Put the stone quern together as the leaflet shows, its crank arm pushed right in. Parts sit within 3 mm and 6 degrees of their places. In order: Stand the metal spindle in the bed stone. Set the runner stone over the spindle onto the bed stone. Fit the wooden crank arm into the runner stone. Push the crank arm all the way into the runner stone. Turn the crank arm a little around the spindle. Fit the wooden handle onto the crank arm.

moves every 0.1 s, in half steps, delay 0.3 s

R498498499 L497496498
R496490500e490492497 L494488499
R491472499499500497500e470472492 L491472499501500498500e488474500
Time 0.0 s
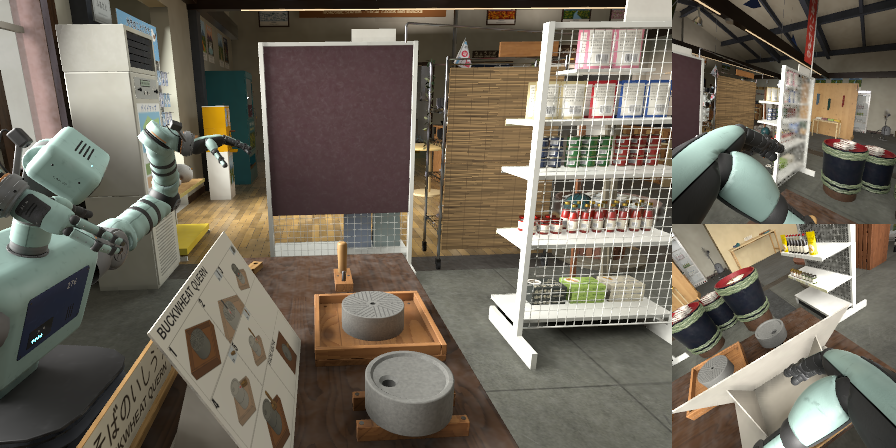C515 R406550421538550578573536442081t513490603i518589604m503590605e387551337 L433536545581552473452531418081t513510603i518411604m503411605e365572587

R488454500e459456490 L488454500e480456502
R488446500e461452491 L488444500499500497500e477444500
R494452499e470458492 L494450499e478446501
R501460498e476462493 L501460498e481448501
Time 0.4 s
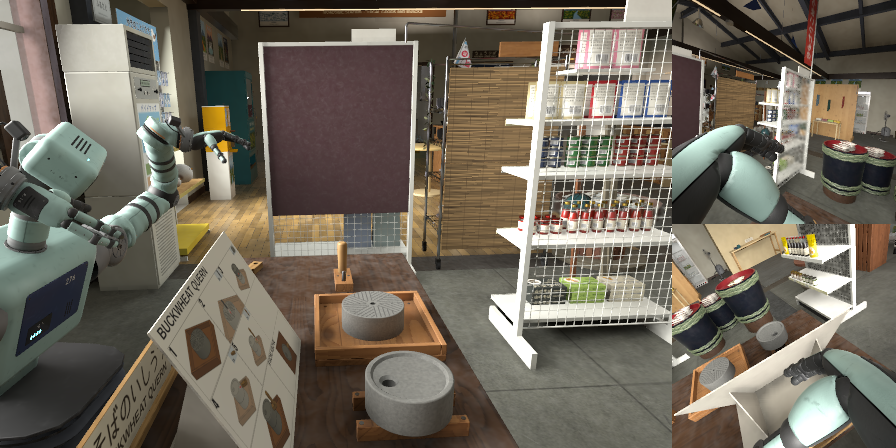C515 R405544421538550578574535442081t513490603i518589604m503590605e381545336 L432530545581552473452531418081t513510603i518411604m503411605e362566587

R505462499e475460492 L504464498e478448501
R505466499e475462492 L503468499501500503500e478450501
R504478498502500501500e477468491 L503480499e480458502
R504494498e489488496 L505494499
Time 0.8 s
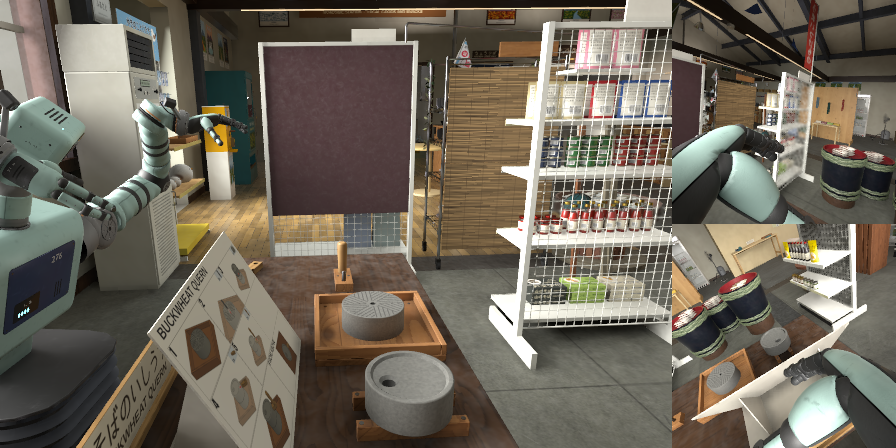C515 R405536421538550578574535442081t513490603i518589604m503590605e376537335 L432521545582551473453531418081t513510603i518411604m503411605e359557587

Re498500499
R503500499499500502500
R500494500
L496494500500500500500
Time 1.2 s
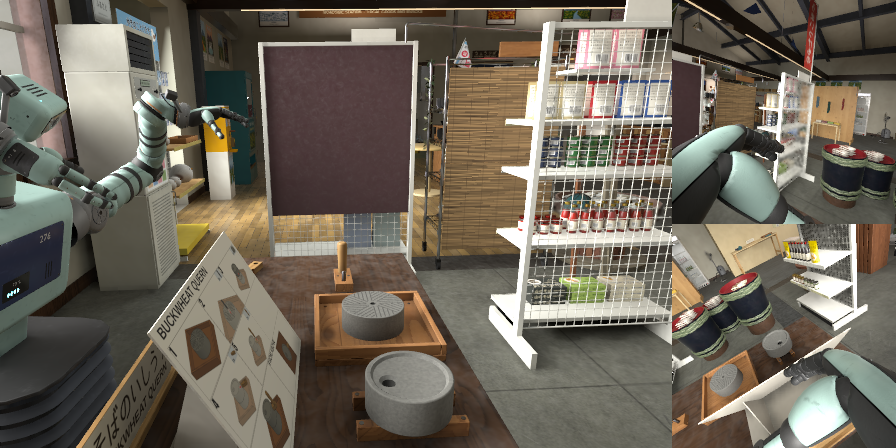C515 R406533421538549578573536442081t513490603i518589604m503590605e372531333 L433519545581552473452531418081t513510603i518411604m503411605e355549587

hold
B499503499
B497507497
B496512494
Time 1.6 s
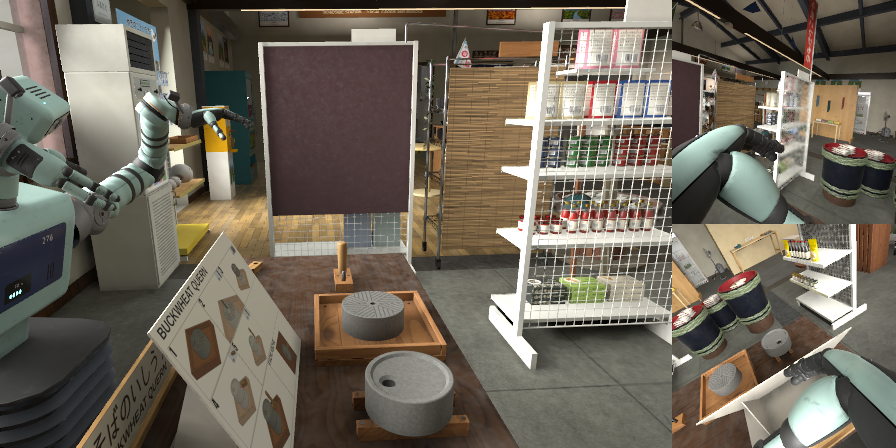C515 R407533421537550578573536442081t513490603i518589604m503590605e372531333 L434519545581552473452531418081t513510603i518411604m503411605e355549587

B494517492
B492522491
B491526489
B489530486
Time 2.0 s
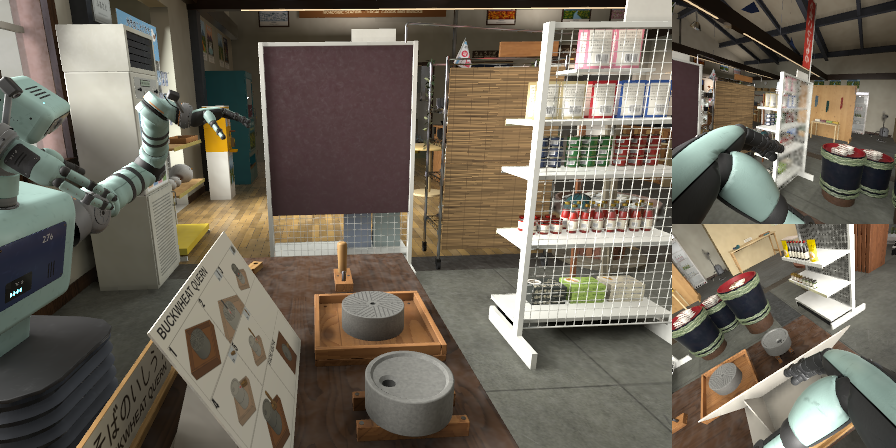C515 R405533423538550578572536441081t513490603i518589604m503590605e370531336 L434518547580552472451531418081t513510603i518411604m503411605e355549590

B488534484
B487539483
B485543481
B484546479
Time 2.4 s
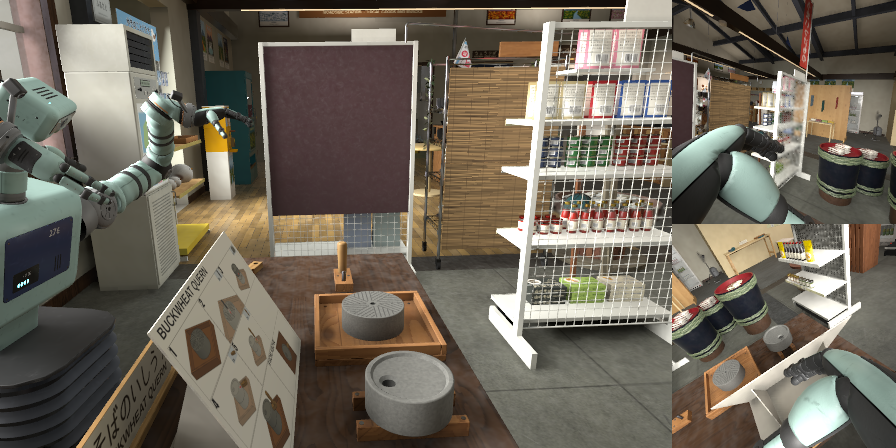C515 R399533433541550576570536438081t513490603i518589604m503590605e362531346 L433519555579552469448531420081t513510603i518411604m503411605e356549600

B483549478
B482553477
L497498501 B481556475
B481558474
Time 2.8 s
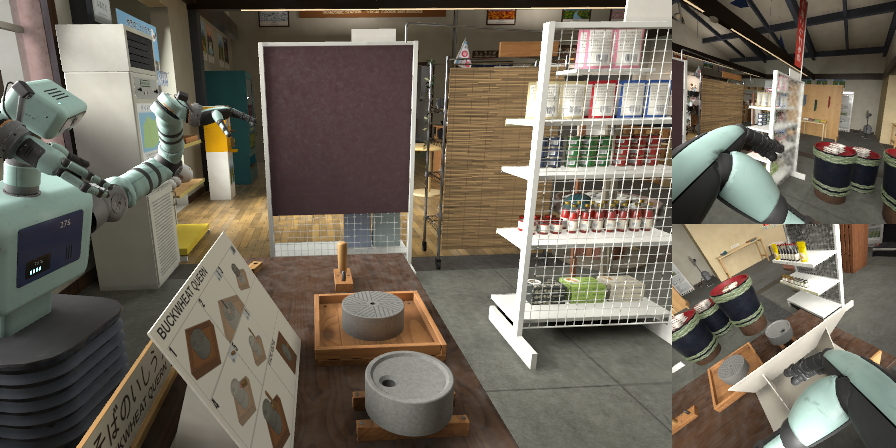C515 R392532448546550574566536434081t513490603i518589604m503590605e350531362 L433518568577552464443531424081t513510603i518411604m503411605e359549617

B480561473
B479563472
B478565471
B478566471
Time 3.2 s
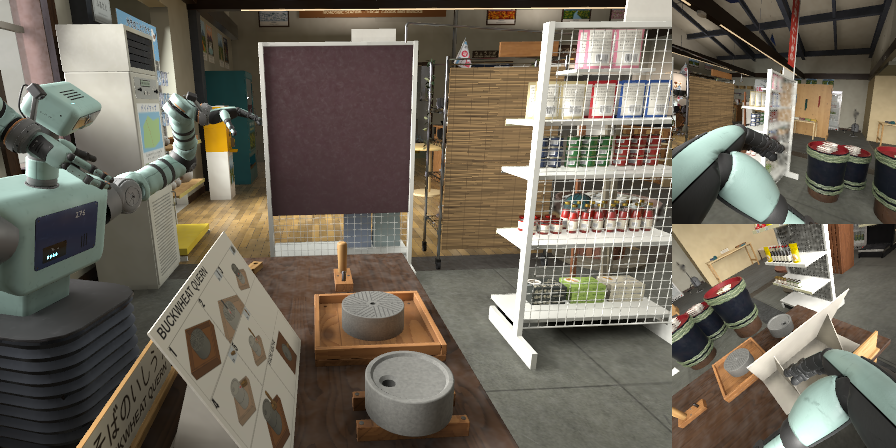C515 R384532468552550570561536429081t513490603i518589604m503590605e336531385 L434518584574552458438531428081t513510603i518411604m503411605e364549638

B477567470
B477568469
B477569469
B477569469
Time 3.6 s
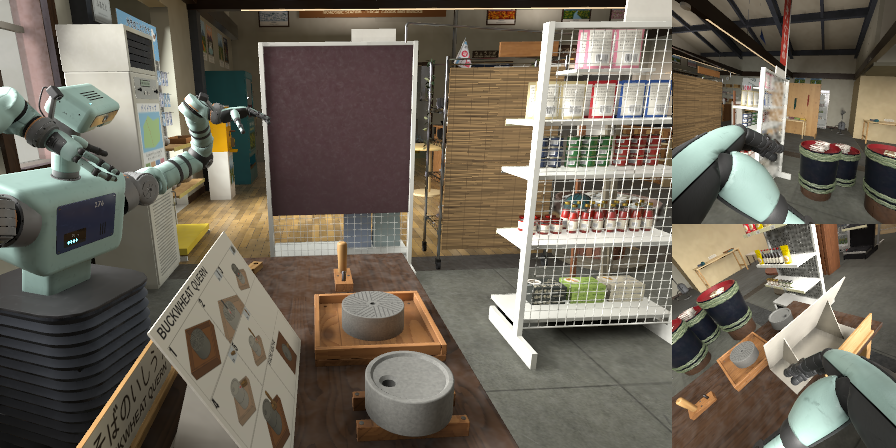C515 R377532492558550565554536424081t513490603i518589604m503590605e322531413 L437518603570552451431531434081t513510603i518411604m503411605e373549663

R499498502 B477568470
B477568470
B478567470
B478566470
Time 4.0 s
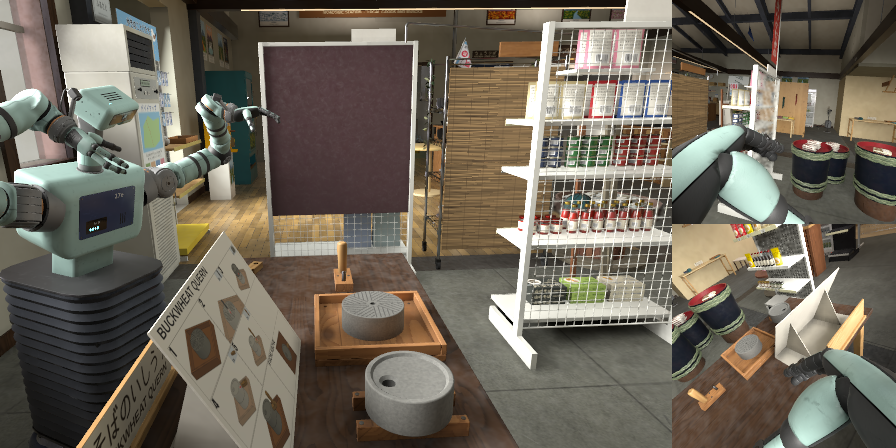C515 R371532521564550558546536419081t513490603i518589604m503590605e306531452 L443519625564552444424531442081t513510603i518411604m503411605e387549694

B479565471
B479563472
B479560473
B480558474
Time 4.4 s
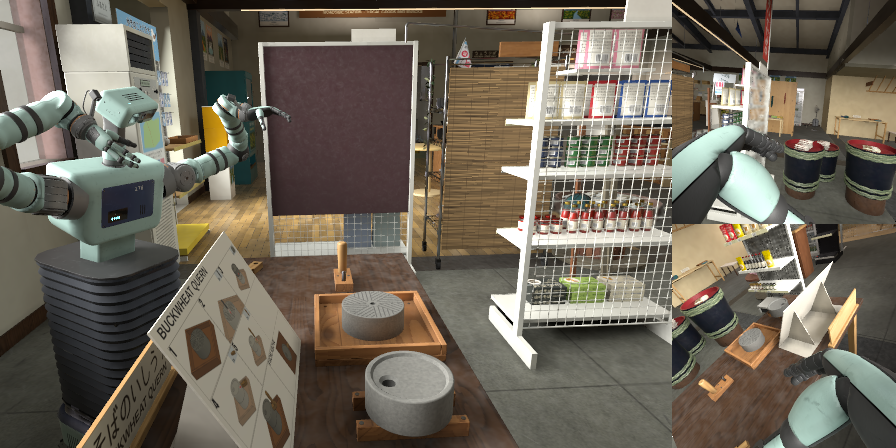C515 R369533543569550553539536415081t513490603i518589604m503590605e299531476 L449519640559552439420531449081t513510603i518411604m503411605e397549711

B482556476
B482552477
B483549478
B485545480
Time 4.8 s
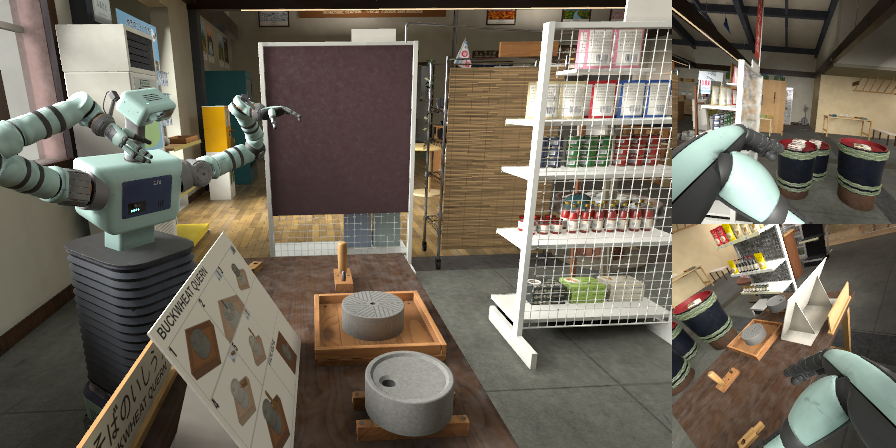C515 R368532565573550547532536412081t513490603i518589604m503590605e293531505 L457519656554552434416531455081t513510603i518411604m503411605e411549731

B486542481
B487538483
B488534485
B489529487
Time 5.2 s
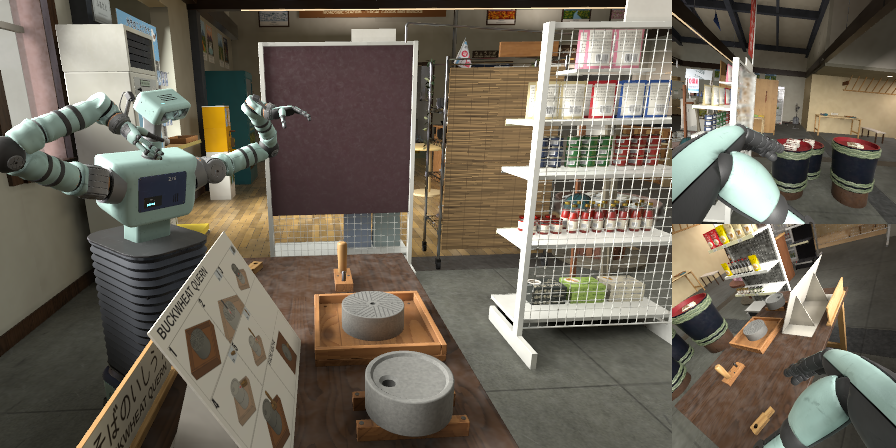C515 R369532584576550542526536410081t513490603i518589604m503590605e291531529 L464519668550552431413531461081t513510603i518411604m503411605e423549747

B491525488
B493521490
B495516493
B496511495
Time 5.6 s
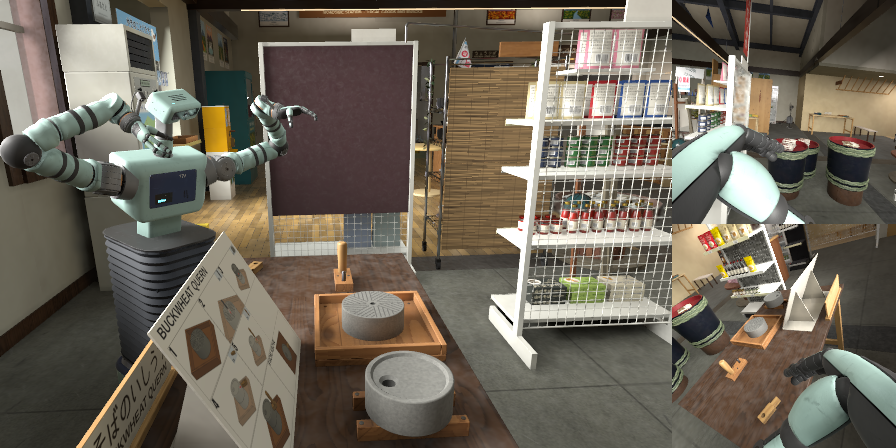C515 R371532597578550538521536409081t513490603i518589604m503590605e289531549 L469519677546552428411531465081t513510603i518411604m503411605e434549759

B497506497
B499503499
B500503499
B500505496
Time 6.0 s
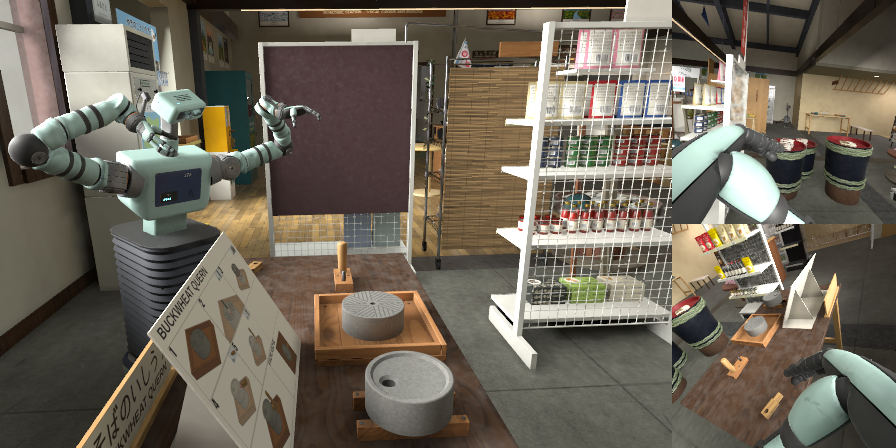C515 R372532601579550536519536409081t513490603i518589604m503590605e289531555 L472519680545552427411531467081t513510603i518411604m503411605e438548762

B500509493
B501514491
B501517488
B500521485
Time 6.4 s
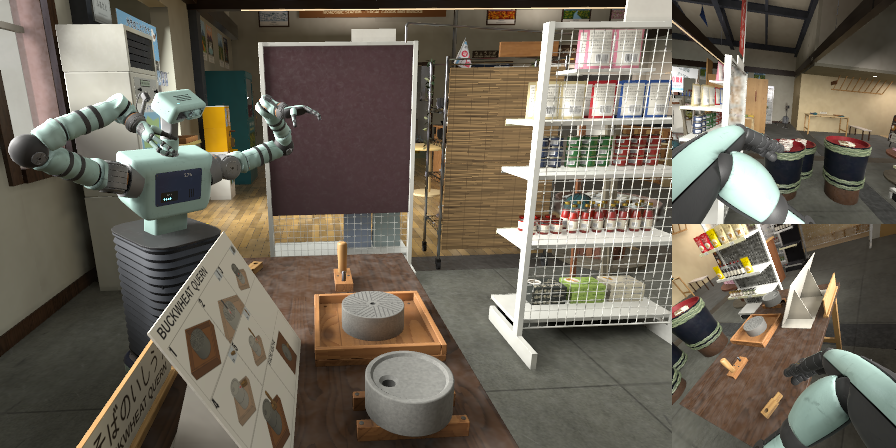C515 R372533602579550536519536409081t513490603i518589604m503590605e289531557 L472518679544552427410531468081t513510603i518411604m503411605e440549763

B500524483
B500528481
B501531478
B501535476
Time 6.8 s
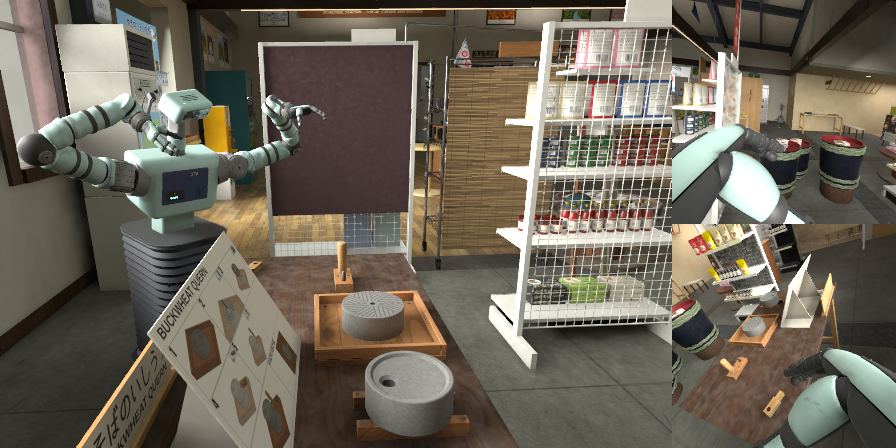C515 R374533606580550533515536408081t513490603i518589604m503590605e290531563 L478519679541552425409531471081t513510603i518411604m503411605e447549764

B501538474
B501541472
B501544469
B501547467
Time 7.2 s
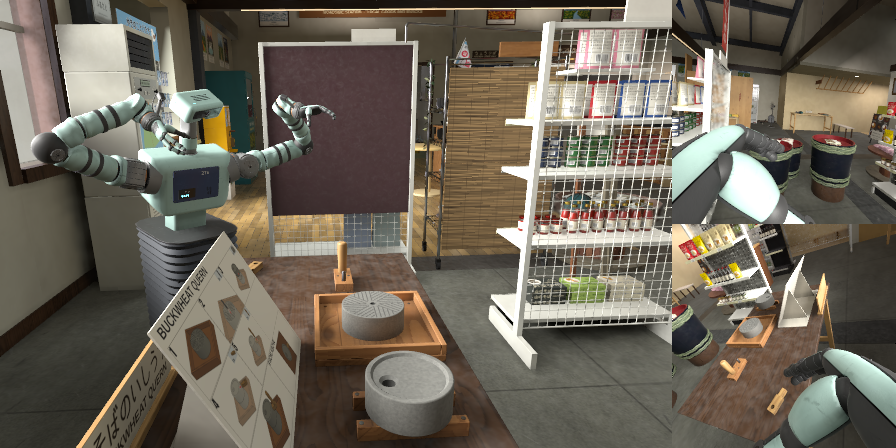C515 R379533614583550526508536407081t513490603i518589604m503590605e292531580 L488518679535552422407531479081t513510603i518411604m503411605e466549766

B502549465
B502552464
B502555462
B502558460
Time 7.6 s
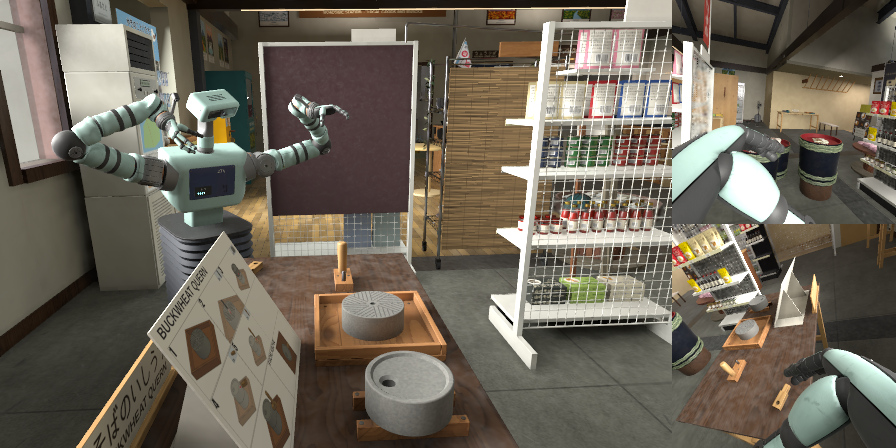C515 R385532623585550519499536407081t513490603i518589604m503590605e295531594 L500518678528552419406531487081t513510603i518411604m503411605e482549766

B502560458
B502562457
B502563456
B503565455
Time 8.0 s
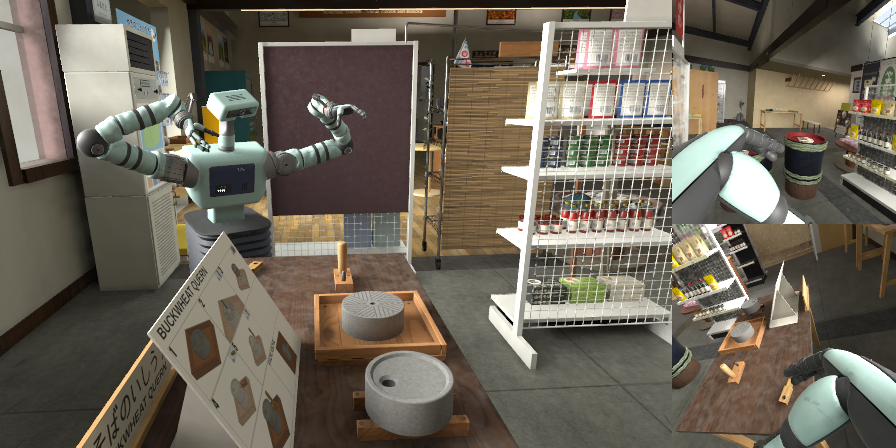C515 R395533634586550508488536407081t513490603i518589604m503590605e302531615 L515518674518552417405531499081t513510603i518411604m503411605e508549764

B503567453
B503569452
B503570451
B503571451
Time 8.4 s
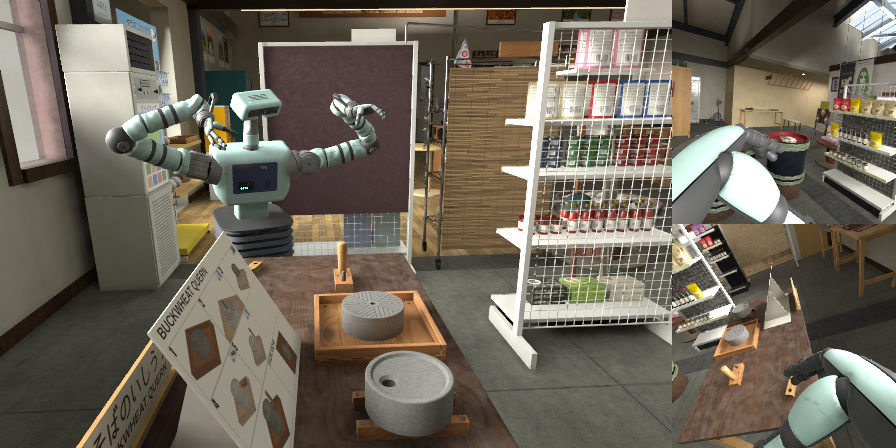C515 R408532645587550496475536410081t513490603i518589604m503590605e313531639 L533518668506552415406531512081t513510603i518411604m503411605e538549758

B503572450
B504573449
B504573449
B503573449
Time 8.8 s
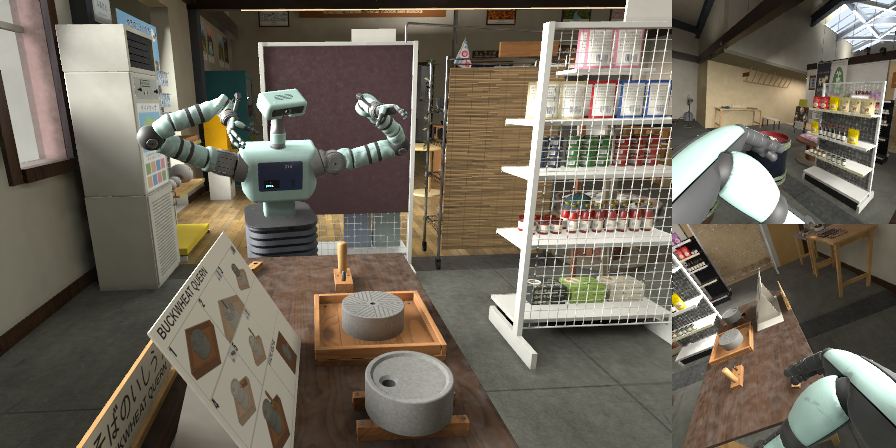C515 R424532654585550483462536415081t513490603i518589604m503590605e328531663 L551519658493552415409531526081t513510603i518411604m503411605e569549746

B503573449
B504574449
B504574449
B503574449
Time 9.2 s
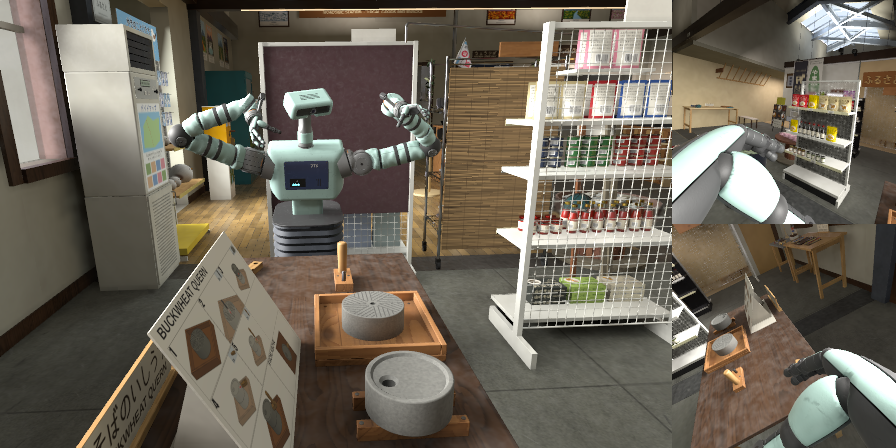C515 R444532662580550468447536423081t513490603i518589604m503590605e354531691 L569519643478552418415531542081t513510603i518411604m503411605e607549724

B503573449
B504572450
B504570451
B503570451
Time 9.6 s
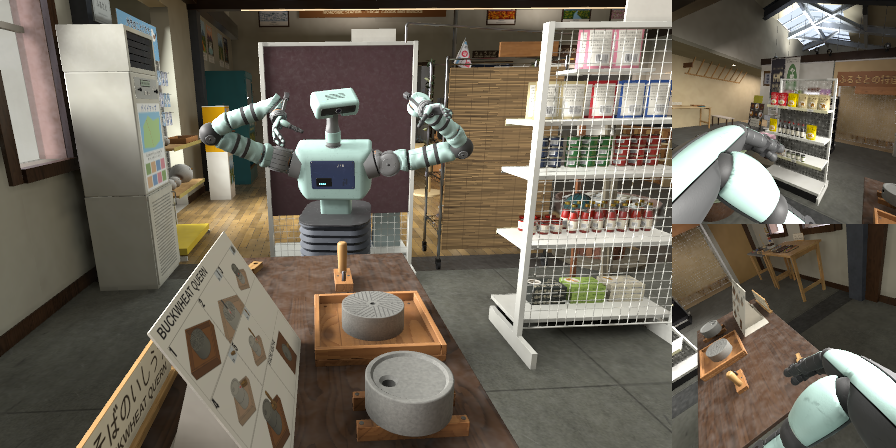C515 R461533666575550457437536431081t513490603i518589604m503590605e373531704 L582519629467552422422531554081t513510603i518411604m503411605e627549708

B503569452
B503567453
B503565454
B502564455
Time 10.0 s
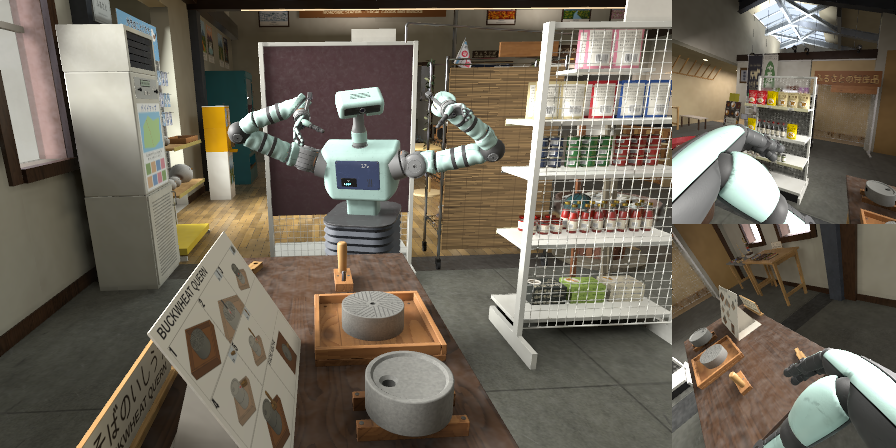C515 R482532667567550444426536443081t513490603i518589604m503590605e405531722 L595519610454552428432531567081t513510603i518411604m503411605e655549676

B502562457
B502560459
B502558460
B502555461
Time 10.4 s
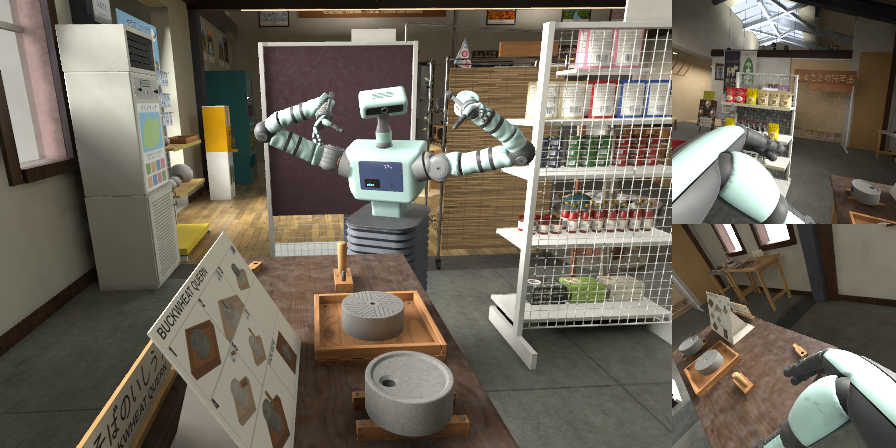C515 R496532666559550437419536453081t513490603i518589604m503590605e424531729 L602519595445552435441531575081t513510603i518411604m503411605e668549656

B502552463
B502550465
B502547468
B501544470
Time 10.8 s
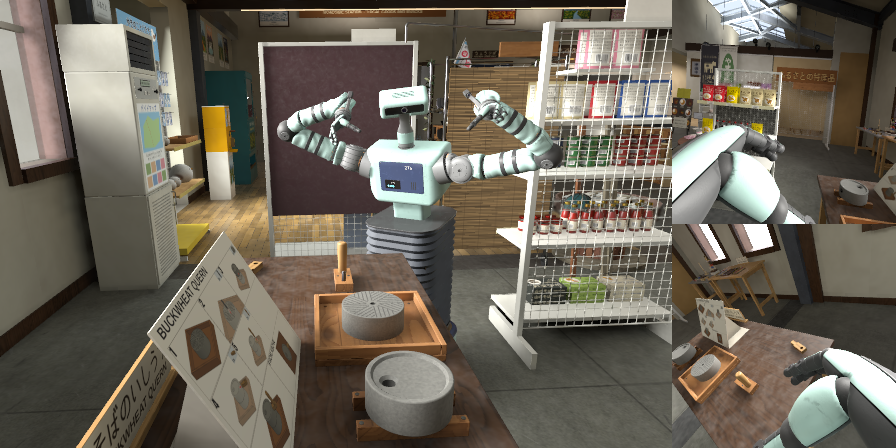C515 R511532663551550430414536463081t513490603i518589604m503590605e447531734 L607519580437552442451531581081t513510603i518411604m503411605e680549632

B501542471
B501539473
B501535476
B501531478
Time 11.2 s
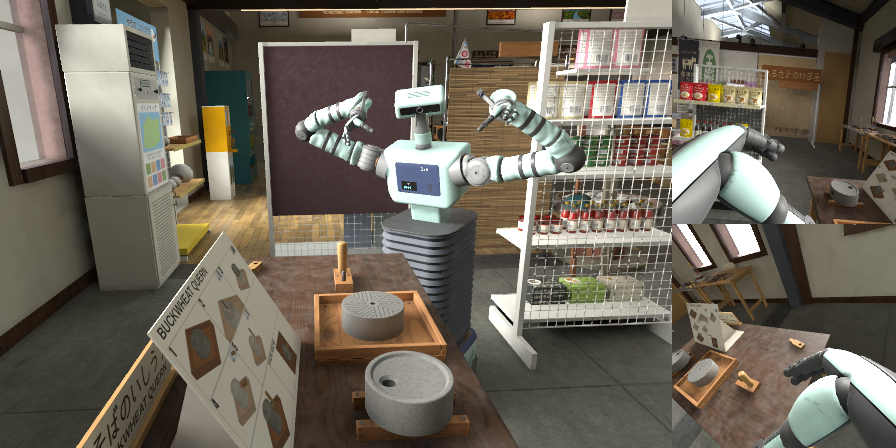C515 R522533659543550425411536472081t513490603i518589604m503590605e467531736 L609519566432552449459531586081t513510603i518411604m503411605e688549610

B500528480
B500524483
B501521485
B501518488
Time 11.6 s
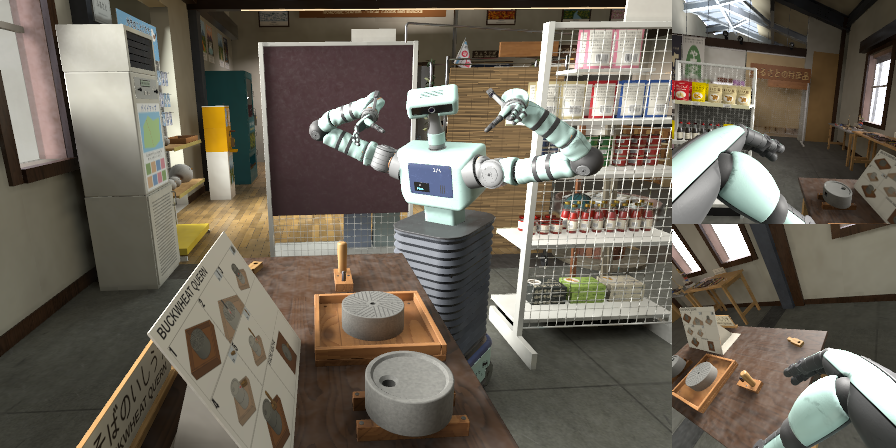C515 R531532655538550422409536479081t513490603i518589604m503590605e482531737 L610519556428552454465531589081t513510603i518411604m503411605e692549593

B500514491
B500510493
B500506495
B500503498
